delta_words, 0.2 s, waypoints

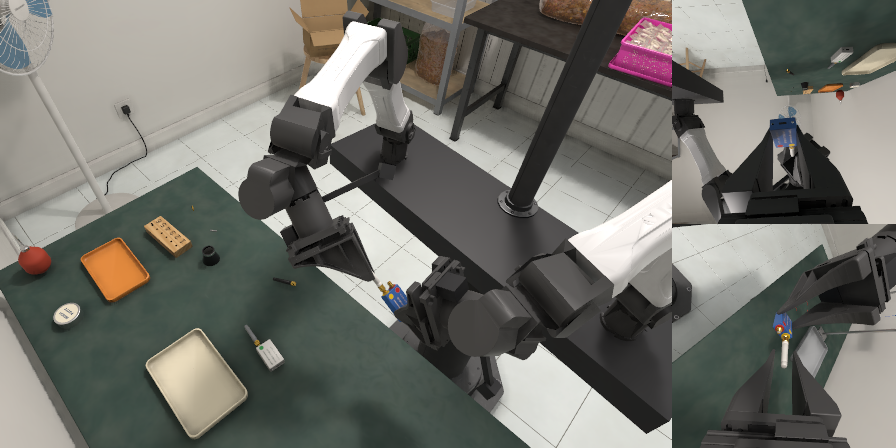R 55 525 380, 43 69 -57, -8 -61 -79, 22. L 115 565 337, -65 44 62, -68 2 -73, 29. Camera 741, 1 74 67, 100 -1 0

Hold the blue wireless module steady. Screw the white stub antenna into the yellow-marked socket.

R left 2 near 1 tipnear 13 ccw 14 tipleft 11 close 1 L right 1 tipaway 0 close 4
